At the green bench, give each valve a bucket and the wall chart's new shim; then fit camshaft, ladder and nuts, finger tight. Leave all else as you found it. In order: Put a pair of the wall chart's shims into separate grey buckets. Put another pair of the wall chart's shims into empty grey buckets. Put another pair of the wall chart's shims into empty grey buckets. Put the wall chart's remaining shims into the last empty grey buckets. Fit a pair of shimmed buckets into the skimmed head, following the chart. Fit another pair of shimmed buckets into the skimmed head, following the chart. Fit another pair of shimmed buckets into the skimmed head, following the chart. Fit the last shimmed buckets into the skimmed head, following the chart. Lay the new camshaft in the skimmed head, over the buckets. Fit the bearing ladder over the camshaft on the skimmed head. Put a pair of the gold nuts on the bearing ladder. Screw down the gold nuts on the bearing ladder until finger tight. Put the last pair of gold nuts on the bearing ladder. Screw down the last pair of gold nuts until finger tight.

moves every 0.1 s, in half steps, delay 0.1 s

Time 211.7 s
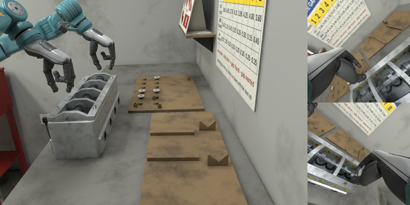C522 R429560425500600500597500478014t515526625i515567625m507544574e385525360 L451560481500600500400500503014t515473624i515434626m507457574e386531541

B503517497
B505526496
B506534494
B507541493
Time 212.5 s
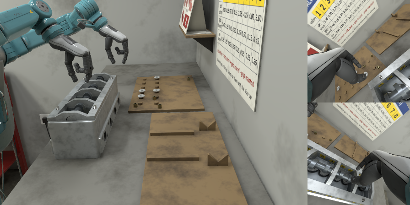C522 R438560450500600500597500474014t515526625i515567625m507544574e391525384 L462560506500600500400500506014t515473624i515434626m507457574e398531565

B512564489
B512566489
B512566489
B511565489
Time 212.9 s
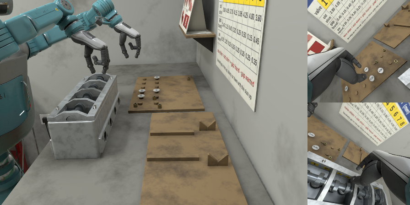C522 R448561474500600500596500471014t515526625i515567625m507544574e398525409 L473560529500600500400500509014t515473624i515434626m507457574e411531589

B511564490
B511561490
B510557491
B509551492
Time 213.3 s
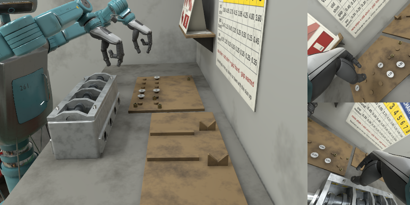C522 R458560496500600500595500468014t515526625i515567625m507544574e406525434 L485560551500600500401500513014t515473624i515434626m507457574e425531613

B508545492
R499500498 B507539493
B505532495
B504524496
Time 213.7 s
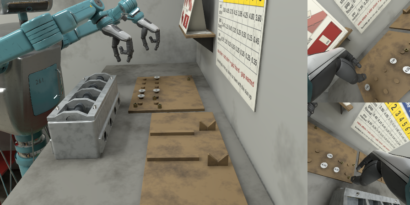C522 R465561512500600500594500466014t515526625i515567625m507544574e413525451 L493561565500600500401500515014t515473624i515434626m507457574e435531631

B503515497
B501506499
hold
hold
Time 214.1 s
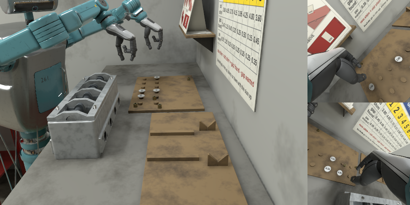C522 R467561516500600500594500465014t515526625i515567625m507544574e415525458 L496561569500600500401500516014t515473624i515434626m507457574e439531637

hold
hold
hold
hold
R509512498500502500500 L514512504
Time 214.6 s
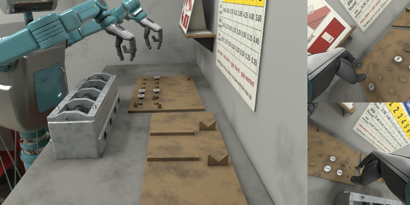C522 R467561516500600500594500465014t515526625i515567625m507544574e415525458 L495560569500600500401500515014t515473624i515434626m507457574e439531637

R519526497500504500500 L532528507500498500500
R532544494500508500500 L555546511
R540556492500510500500 L573558514500498500500
R549568489500510500500 L583568516500496500500
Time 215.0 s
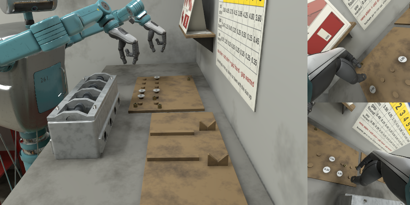C522 R471566515500600500593500462014t515526625i515567625m507544574e416528458 L502566571500600500401500515014t515473624i515434626m507457574e440533636

R555574490499512498500 L585572519
R555576490499514498500 L587572518500496497500
R552574490500512500500e512536526 L587572518e523526462
R549570489500512500500 L583568516499496498500
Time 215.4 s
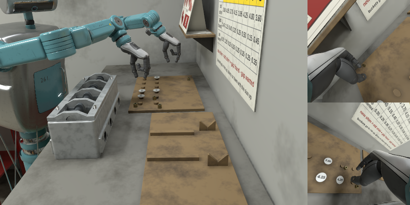C522 R480579513500600500589500455014t515526625i515567625m507544574e419537463 L517579574499600500401499512014t515473624i515433626m507457574e445540630

R543560492500510497500 L575560517
R532544494500506497500 L559548513
R520528496500504497500 L538532507500498497500
R509512498 L518514503
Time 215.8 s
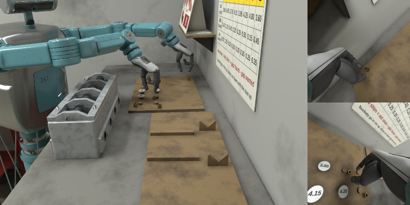C522 R491594511500600500585500448014t515526625i515567625m507544574e421544468 L535594578499600500401499510014t515473624i515433626m507457574e449546620

R502504499500502500500
R500500500
hold
hold
